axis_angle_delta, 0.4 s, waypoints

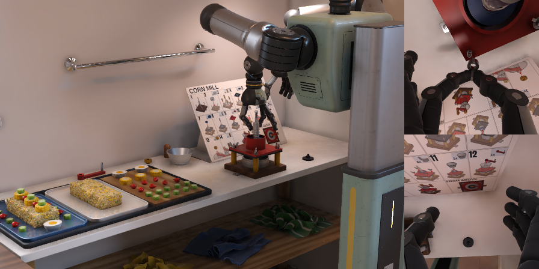R 577 -298 215, 25 0 -97, 0 -100 0, 91, tips 0 -55 145, 23 54 147, 0 54 147, -23 54 147. L 489 -83 138, 0 -1 -100, 50 86 0, 0, tips 0 9 144, 23 -78 145, 0 -6 146, -23 -86 142. Base. Camera -1203 1620 748, 73 -63 -26, -65 -76 0

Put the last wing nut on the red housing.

right position: 0.0 0.0 0.0; gripper: 9.2; thumb: 0.0 0.1 0.0; index: 0.0 0.0 0.0; middle: 0.0 0.1 0.0; ring: 0.0 0.0 0.0
left position: -0.6 -0.2 -0.8; rotation: -0.85 0.52 0.00 3.6; thumb: 0.0 -1.2 -0.5; index: 0.0 0.0 0.0; middle: 0.0 1.8 -0.9; ring: 0.0 0.0 0.0
